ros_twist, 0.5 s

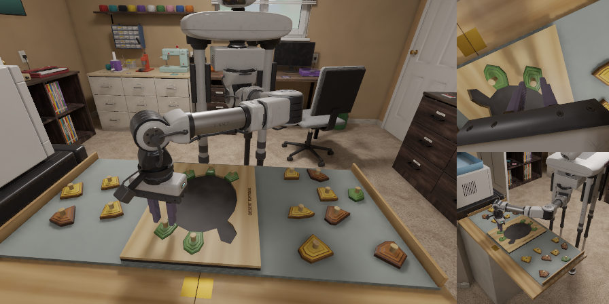R 745 -277 59, 0 -1 -100, -37 -93 1, 29. Base. Camera 1147 -193 449, -86 14 -48, 16 99 1

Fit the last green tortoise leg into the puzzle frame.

twist: {linear: {x: -0.015, y: 0.145, z: 0.046}, angular: {x: 0.00, y: 0.01, z: 0.85}}
gripper: {position: 0.029}
cmd_vel: {linear: {x: 0.000, y: 0.000}, angular: {z: 0.000}}
